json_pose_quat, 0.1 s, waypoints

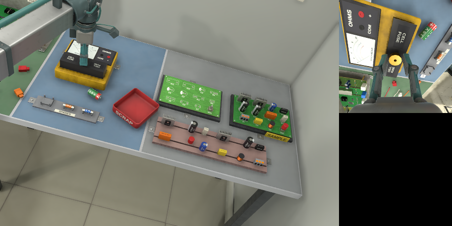R 890 -255 97, 0 0 -100, -96 -29 0, 34. Camera 56 -510 895, 66 -7 -75, 16 -96 23
{"arm": {"position": [0.890, -0.255, 0.097], "rotation": [0.000, -0.804, 0.594, 0.000], "gripper": 0.034}}

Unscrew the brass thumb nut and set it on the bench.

{"arm": {"position": [0.891, -0.255, 0.096], "rotation": [0.000, -0.530, 0.848, 0.000]}}
